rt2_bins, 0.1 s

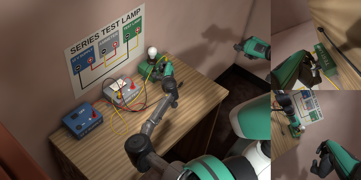R 535 -298 220, 64 -15 -75, 64 64 42, 11, tips 17 28 106, 18 66 107, 6 44 74, -10 40 66, -22 39 60. L 733 5 68, 89 32 -33, -35 94 -2, 13, tips 18 -27 107, 17 -67 108, 7 -43 73, -10 -42 63, -21 -39 59. Base. Camera -191 542 1153, 59 -28 -76, -43 -90 -1

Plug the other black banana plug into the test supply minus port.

0 128 128 128 128 128 128 226 128 128 128 128 128 128 128 128 128 128 128 128 128 128 128 119 125 130 112 134 140 223 128 128 128 128 129 128 128 128 128 128 128 128 128 128 128 128 128 128
